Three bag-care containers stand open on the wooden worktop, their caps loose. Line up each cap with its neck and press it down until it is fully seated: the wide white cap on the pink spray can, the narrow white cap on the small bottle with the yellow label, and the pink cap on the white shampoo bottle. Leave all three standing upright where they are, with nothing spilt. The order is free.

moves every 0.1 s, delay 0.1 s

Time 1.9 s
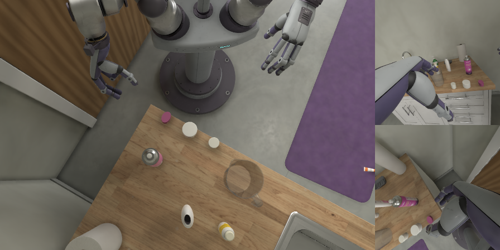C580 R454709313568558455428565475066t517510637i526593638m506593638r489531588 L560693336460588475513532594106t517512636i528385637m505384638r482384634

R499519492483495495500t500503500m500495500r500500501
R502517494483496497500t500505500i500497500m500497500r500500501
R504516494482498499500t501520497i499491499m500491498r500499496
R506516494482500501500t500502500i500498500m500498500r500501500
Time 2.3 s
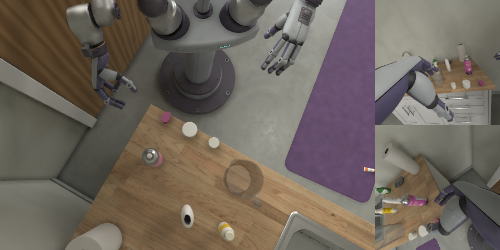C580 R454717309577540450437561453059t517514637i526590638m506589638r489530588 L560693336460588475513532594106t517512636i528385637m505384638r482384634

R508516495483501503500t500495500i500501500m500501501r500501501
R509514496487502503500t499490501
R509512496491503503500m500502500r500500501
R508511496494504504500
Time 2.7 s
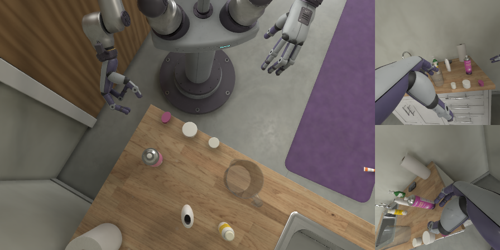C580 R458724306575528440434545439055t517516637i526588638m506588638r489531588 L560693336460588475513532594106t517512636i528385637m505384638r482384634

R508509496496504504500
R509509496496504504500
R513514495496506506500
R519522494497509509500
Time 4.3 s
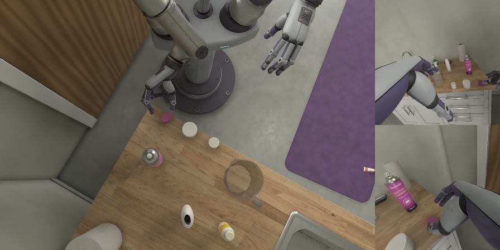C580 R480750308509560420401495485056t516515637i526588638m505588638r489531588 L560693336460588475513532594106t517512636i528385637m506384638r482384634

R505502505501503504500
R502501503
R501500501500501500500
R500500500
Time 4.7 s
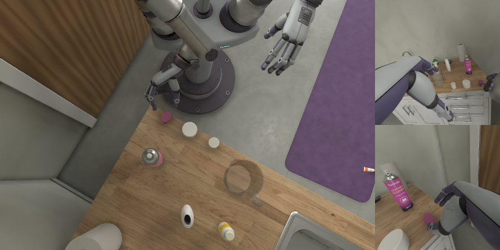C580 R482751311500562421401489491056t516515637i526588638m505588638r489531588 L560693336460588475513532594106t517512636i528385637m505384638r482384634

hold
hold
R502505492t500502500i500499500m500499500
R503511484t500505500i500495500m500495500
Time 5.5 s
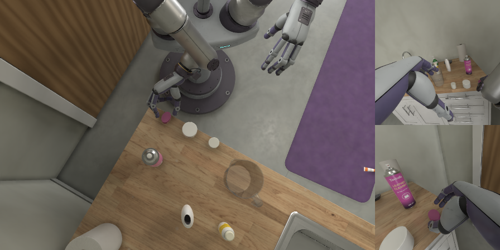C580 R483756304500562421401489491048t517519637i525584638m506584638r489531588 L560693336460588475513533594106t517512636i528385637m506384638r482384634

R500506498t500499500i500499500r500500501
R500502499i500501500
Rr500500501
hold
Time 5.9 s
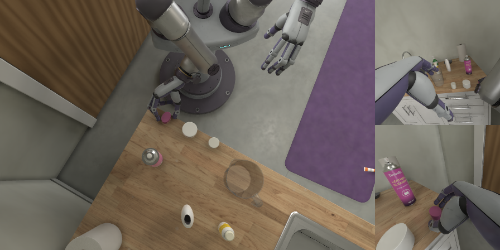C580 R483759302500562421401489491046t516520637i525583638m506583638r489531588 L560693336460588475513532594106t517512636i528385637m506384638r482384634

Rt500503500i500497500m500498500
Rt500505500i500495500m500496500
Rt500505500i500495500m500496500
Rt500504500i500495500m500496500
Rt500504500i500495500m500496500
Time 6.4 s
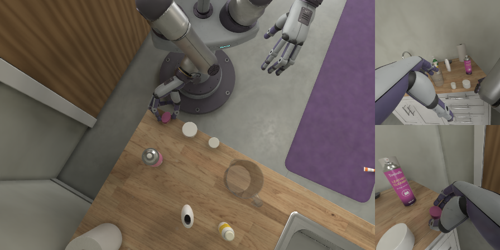C580 R483759302500562421401489491038t517525637i525578638m506579637r489531588 L560693336460588475513532594106t517512636i528385637m505384638r482384634

Rt500504500i500495500m500496500
Rt500501500i500499500m500496500
Rt500499500m500496501
Rm500496501
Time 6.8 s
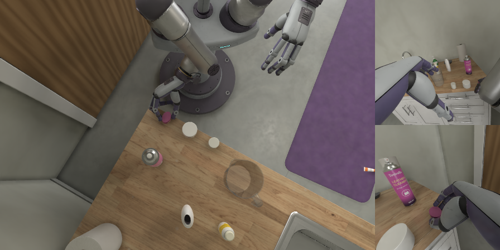C580 R483759302500562421401489491032t517526637i525576638m505574638r489531588 L560693336460588475513532594106t517512636i528385637m506384638r482384634

Rm500495500
Rm500494500
Rt500505499i500498499m500498499
Rt500510498i500495499m500498498r500499497
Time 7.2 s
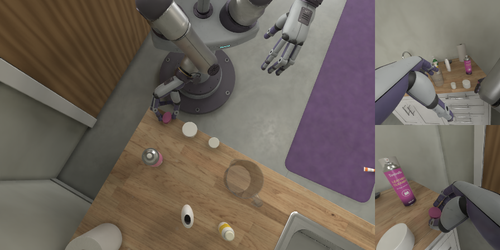C580 R483759302500562421401489491031t517525637i525575638m505570639r489531588 L560693336460588475513532594106t517512636i528385637m505384638r482384634

Rt501515497i500494499m500496497r500498495
Rm500494497r500498495
Rt500508498i500496499m500495498r500499495
Rt500507499r500499495
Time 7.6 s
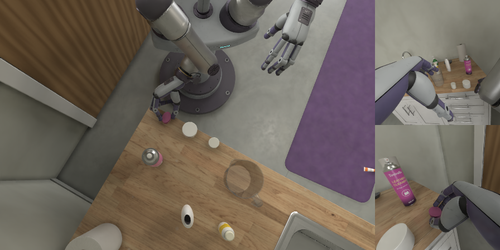C580 R483759302500562421401489491028t517528637i525574638m505571638r489529583 L560693336460588475513532594106t517512636i528385637m505384638r482384634

Rr500499495
Rr500499495
R500498500r500499495
R500487500m500496499r500499495
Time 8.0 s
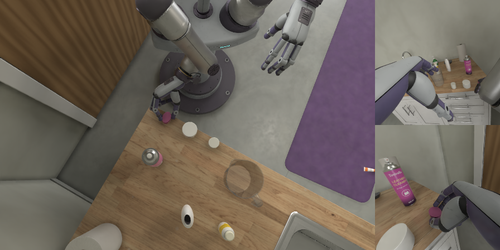C580 R483759302500562421401489491029t516527637i524574638m505571638r489527577 L560693336460588475513532594106t517512636i528385637m505384638r482384634

R500473499
R501461495500499500500r500500497
R501455491500497500500
R501451487500495500500r500501498
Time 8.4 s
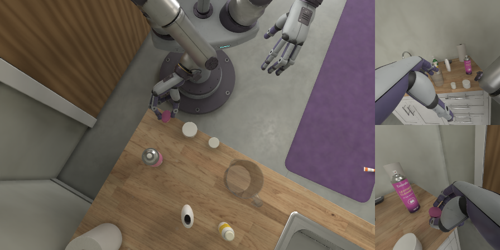C580 R483746301501562421401489490029t516527637i524574638m505571638r489527572 L560693336460588475513532594106t517512636i528385637m506384638r482384634

R501451484500493500500
R502450482500492500500
R501451481500492500500t501509498i500495499
R502452477500492500500t501511498m500495498
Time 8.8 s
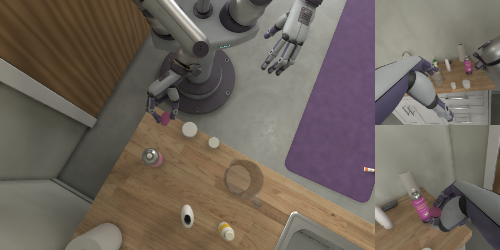C580 R484724294509562422403489480029t516527637i524574638m506571638r489528571 L560693336460588475513532594106t517512636i528385637m506384638r482384634

R503458472499492500500t501512498i500494499m500494498
R504468463499492500500
R504478455499492500500t501511497
R505489450499492500500
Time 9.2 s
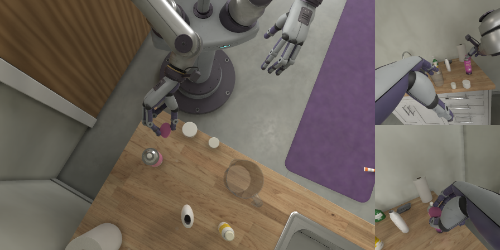C580 R485707280517562424406488469028t517528637i524574638m506571638r489528571 L560693336460588475513533594106t517512636i528385637m506384638r482384634

R505497448499492500500
R506502446500492500500
R506503446500492500500
R506506447499492499500
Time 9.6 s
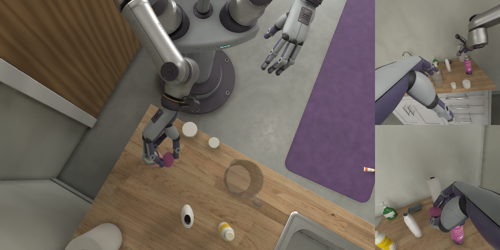C580 R488705254527562427411488457028t517528636i524574638m506571638r489528571 L560693336460588475513533594106t517512636i528385637m505384638r482384634

R505510450499493499500
R505514456500494500500
R505518461500495500500
R503518469499496499500
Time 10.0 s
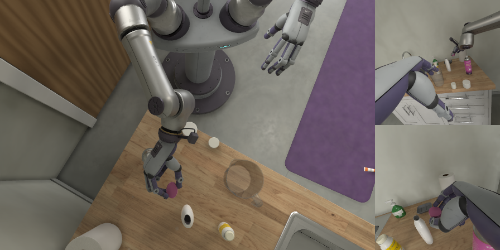C580 R490708237533562429415488449028t517528636i524574638m506571638r489528571 L560693336460588475513533594106t517512636i528385637m506384638r482384634

R503517475499497499500
R502510487500498500500
R501505495t500509498m500495498
Rt500507499i500495499m500496498
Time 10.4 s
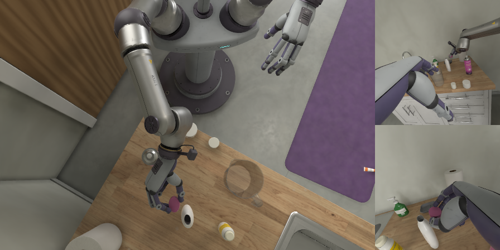C580 R491714228536562431417488446028t517528636i524574638m506571638r489528571 L560693336460588475513532594106t517512636i528385637m506384638r482384634

hold
hold
Ri500496499
R501500499
R506500493500499500500
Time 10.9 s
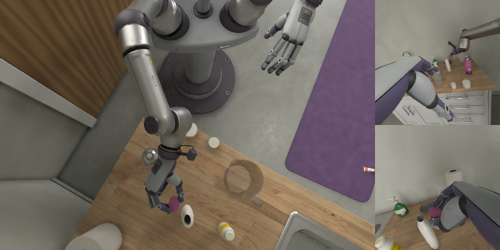C580 R491714228536562430417488446029t516527637i524573638m505571638r489528571 L560693336460588475513532594106t517512636i528385637m506384638r482384634

R512500486502498500500
R515500481503498501500
R515499480502498501500
R514500482502498500500t500510498i500495499
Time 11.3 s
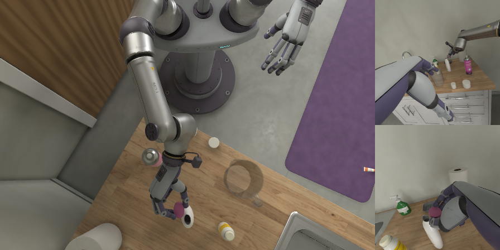C580 R495714223537564433418489444029t516527637i524573638m506571638r489528571 L560693336460588475513532594106t517512636i528385637m506384638r482384634

R511501485502498500500t501511497i500494498m500495498
R507504490t501512497
R504506494t501509498
R502508498t501507499i500496499m500497499
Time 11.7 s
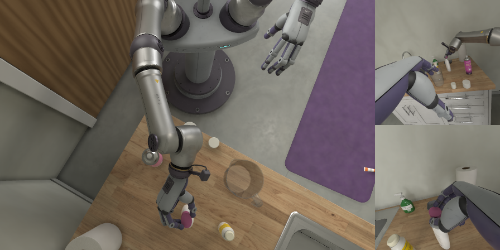C580 R500715216539566436419490442028t516528636i524573638m506571638r489528571 L560693336460588475513532594106t517512636i528385637m505384638r482384634

R501509500
R500509500
R499509500
R500508500
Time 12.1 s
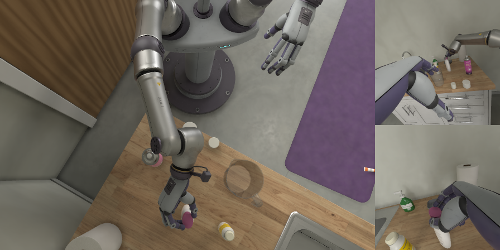C580 R500718216539566435420490441029t517527637i524573637m505571638r489528571 L560693336460588475513532594106t517512636i528385637m506384638r482384634

R500507500
R500505500
hold
Rt500510498i500494499m500496499
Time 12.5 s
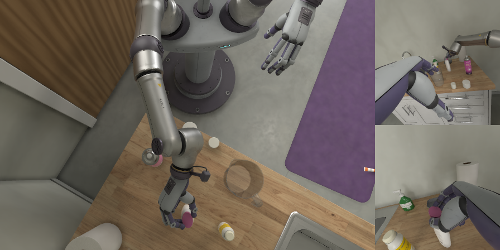C580 R500721216539565435420490442029t517527637i524574638m506571638r489528571 L560693336460588475513532594106t517512636i528385637m505384638r482384634

Rt500511498
Rt500509498i500495499
R500501500t500503500i500498500m500499500
R500500500t500499500i500501500m500501500
Rt500498500i500501500m500502500
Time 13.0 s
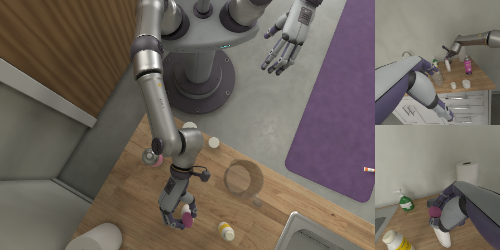C580 R500721216539566435420490442029t517527637i525574638m506571638r489528571 L560693336460588475513532594106t517512636i528385637m506384638r482384634

Rt500498500i500502500m500502500
Rt500498500i500503500m500503500
Rt500495500i501506500m500507500r500500503
Rt500494500i501507500m500511500r500501510
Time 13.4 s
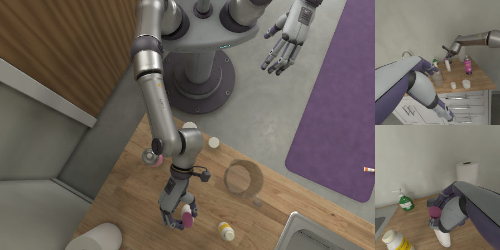C580 R500721216539566435420490442035t517524637i525577638m505574638r489528571 L560693336460588475513532594106t517512636i528385637m506384638r482384634

Rr500501512
R500499500t500501500i500499500m500502500r500502510
R500493499501502498500t500497500i500504500m500504500r500502508
R500485499502504496500t500491500i501509500m500509500
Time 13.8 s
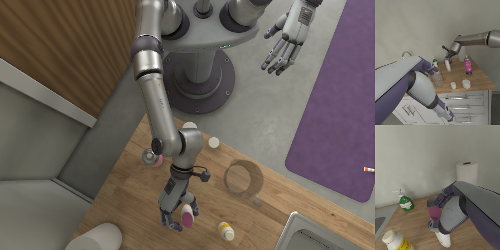C580 R500720216539566435419490442045t517520637i525582638m506583638r489529584 L560693336460588475513532594106t517512636i528385637m506384638r482384634

R501480500503505495500t500486500i501515500m500514500r500501503
R503480501504506495500
R511486505503504496500
R519493508r500500501
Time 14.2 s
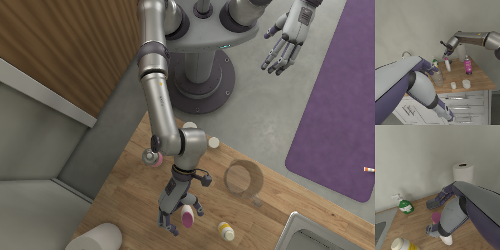C580 R501712216538566435414499448072t517507637i527596638m506596638r489530587 L560693336460588475513532594106t517512636i528385637m505384638r482384634

R521497510
R521501509
R515504507
R508510504
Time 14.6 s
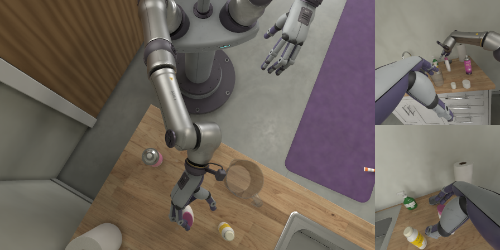C580 R510711220539566436414500448074t517506637i527597638m505597638r489530588 L560693336460588475513532594106t517512636i528385637m505384638r482384634

R503510501
R501509500
R499509500
R500512500
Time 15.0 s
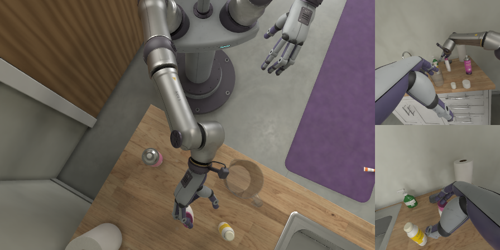C580 R512714221539565435414499448074t517506637i527597638m506597638r489530588 L560693336460588475513532594106t517512636i528385637m505384638r482384634

R500512500m500501500
hold
hold
R500515500
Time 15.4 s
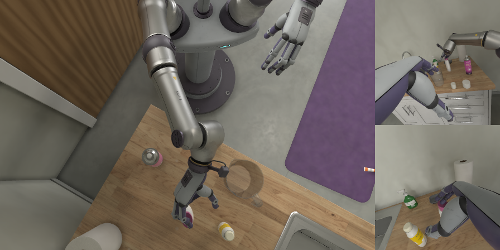C580 R511715221538565434415498448074t517506637i527597638m505597637r489530588 L560693336460588475513533594106t517512636i528385637m506384638r482384634

R500520500m500501501
R500524500
R500528499m500501502
R500532499
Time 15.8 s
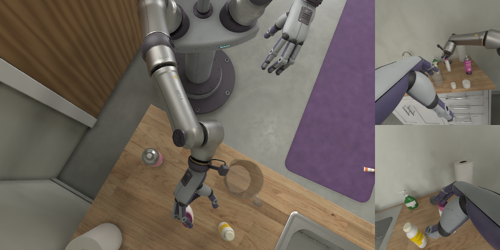C580 R511715221538563433415496448075t517506637i527597638m505597636r489530588 L560693336460588475513533594106t517512636i528385637m506384638r482384634

R501534499m500501503
R501534499
hold
Rm500501504
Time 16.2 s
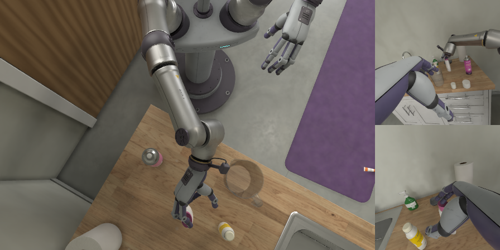C580 R511716221537563431415493448075t517506637i527597638m506597636r489530588 L560693336460588475513533594106t517512636i528385637m506384638r482384634

hold
hold
hold
R500522498
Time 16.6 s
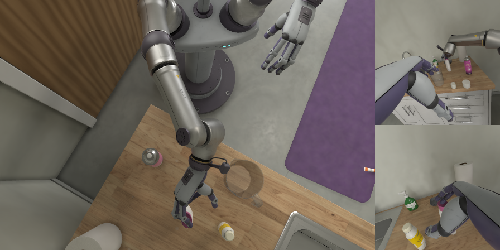C580 R511716221536563431415492448075t517506637i527597638m505598637r489530588 L560693336460588475513533594106t517512636i528385637m505384638r482384634

R500511498m500500503
R500500498
R500490499m500500502
R499480504
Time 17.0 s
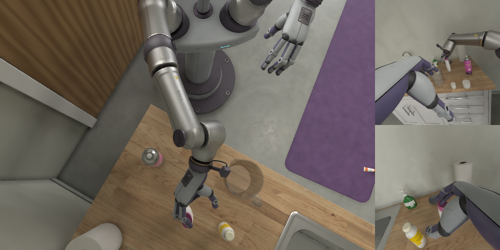C580 R511714221537566435414498448075t517506637i527597638m505598640r489530588 L560693336460588475513532594106t517512636i528385637m505384638r482384634

R498475513m500499498
R495480526
R493488538m500500498
R491491546501499500500
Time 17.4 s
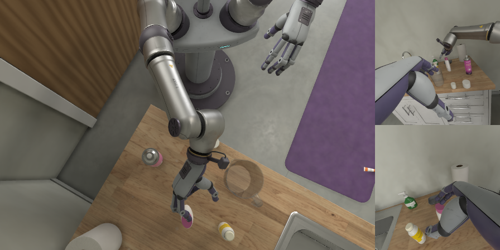C580 R510705231539566435414500448074t517506637i527597638m505597638r489530588 L560693336460588475513532594106t517512636i528385637m506384638r482384634

R492494549
R491499551
R492505550501499501500
R491514548
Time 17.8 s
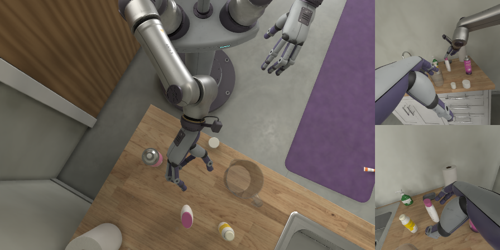C580 R507704250540566436415500448075t517506637i527597638m505597638r489530588 L560693336460588475513532594106t517512636i528385637m505384638r482384634

R492522545502499501500
R493531541
R494537536502499501500
R494540534
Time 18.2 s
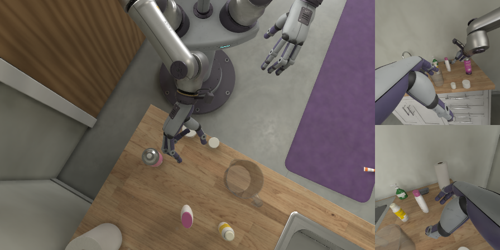C580 R504715269540567437416500446075t517506637i527597638m506597638r489530588 L560693336460588475513532594106t517512636i528385637m506384638r482384634

R494539533
R495538532501499501500
R495538532
R495535529501499500500
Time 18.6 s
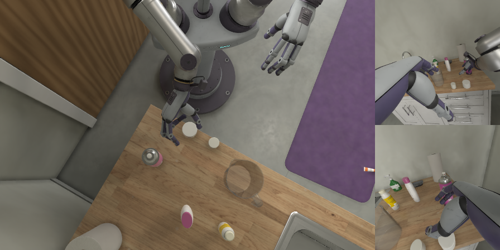C580 R501732284540568438417500445075t517506637i527597638m506597638r489530588 L560693336460588475513532594106t517512636i528385637m505384638r482384634

R495531526
R495526522
R497521518501500501500
R498514511
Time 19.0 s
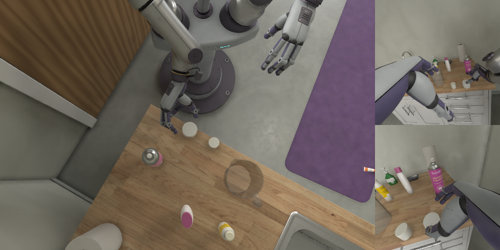C580 R499746296541568439417500444075t517506637i527597638m506597638r489530588 L560693336460588475513532594106t517512636i528385637m506384638r482384634

R499506505
R500502501
hold
hold
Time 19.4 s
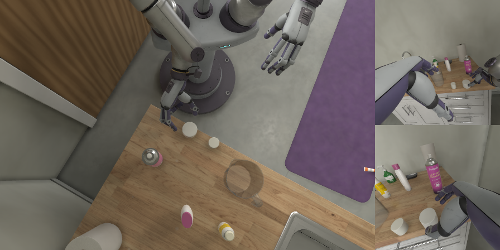C580 R499748297541568440417500444075t517506637i527597638m505597638r489530588 L560693336460588475513532594106t517512636i528385637m506384638r482384634

hold
R504507493t500504500i500496500m500495500
R509514487t500503500i500499500m500498499r500500499
R510516486t500507500i500497500m500496499r500499496
R509515488t500502500i500497500m500498500r500501500
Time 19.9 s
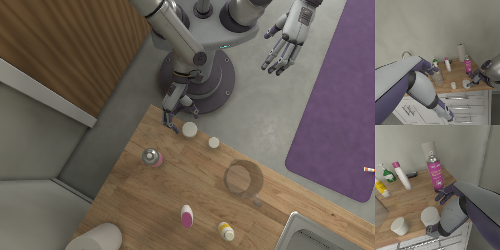C580 R502752293541569440417500444069t517509637i526595638m505594638r489530588 L560693336460588475513532594106t517512636i528385637m505384638r482384634

R507514491t500503500m500497500r500500501
R504512494t500499500m500499500r500501502
R501507498
hold
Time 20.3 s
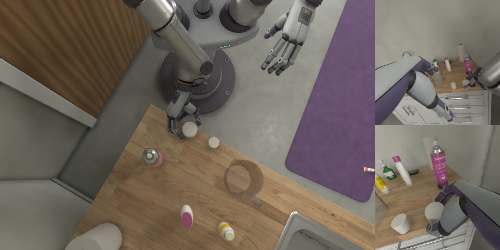C580 R504757290541569440417500444064t517511637i526592638m506592638r489530588 L560693336460588475513532594106t517512636i528385637m506384638r482384634

hold
hold
Rt500505500i500495500m500495500
hold
Ri500495500m500495500
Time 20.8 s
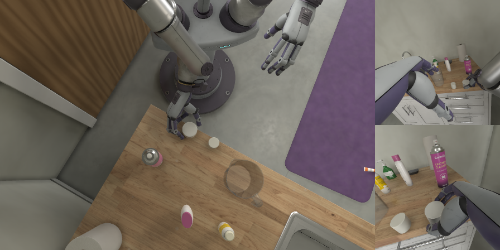C580 R504758290541569440417500444060t517513637i526589638m505589638r489531588 L560693336460588475513532594106t517512636i528385637m506384638r482384634

Rt500504500i500495500m500495500
Rt500504500i500495500m500495500
Rt500504500i500495500m500495500
Rt500499500i500498500m500501500
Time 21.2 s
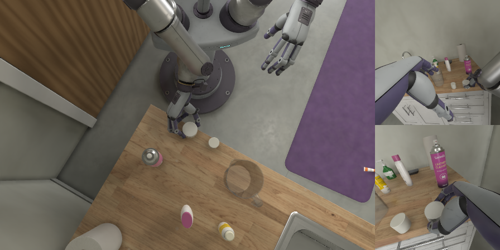C580 R504757290541569440417500444051t517516637i525583638m505584638r489531588 L560693336460588475513532594106t517512636i528385637m506384638r482384634

Rt500504500m500499500r500500499
Rt500510499i500497499m500497499r500499495
Rt500514498i500495499m500494498
Rt500512498i500494499r500499495
Rt501512498i499492499m500493498r500499495
Rr500499495
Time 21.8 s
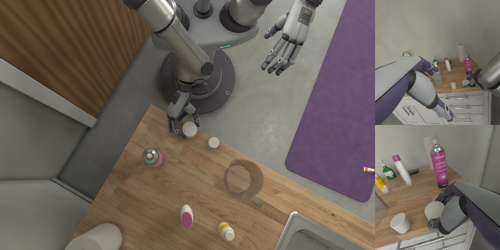C580 R504757290541569440417500444047t517519637i525583638m506583637r489530581 L560693336460588475513532594106t517512636i528385637m506384638r482384634

Rm500493499r500499495
Rr500499495
R500493500r500499495
R500481500r500500495
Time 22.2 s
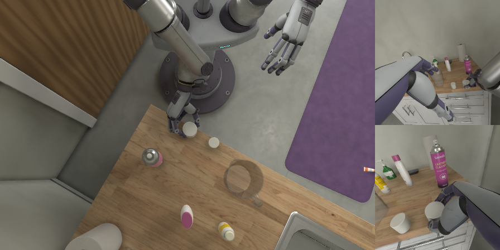C580 R504757290541569440417500444047t517519637i525582638m506582638r489528576 L560693336460588475513532594106t517512636i528385637m506384638r482384634

R497470499r500500495
R491462496
R483458494500502500500
R478458493500504500500
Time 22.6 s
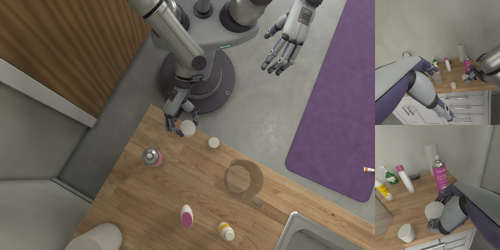C580 R500741288540569439416500445046t517519637i525582638m505582638r489528571 L560693336460588475513532594106t517512636i528385637m506384638r482384634

R476458492501506500500
R475459492501506500500
R474459492500505500500
R474458492500505500500
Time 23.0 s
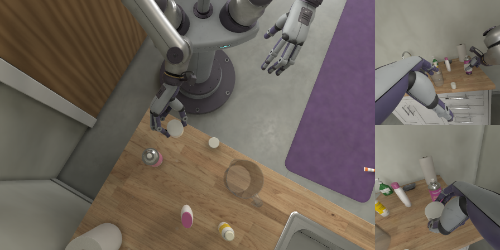C580 R490725286535569437412500452046t517519637i525582638m505582638r489528571 L560693336460588475513532594106t517512636i528385637m506384638r482384634

R473460491500505501500
R471463491500505501500
R470472490500505500500
R469484490500504500500
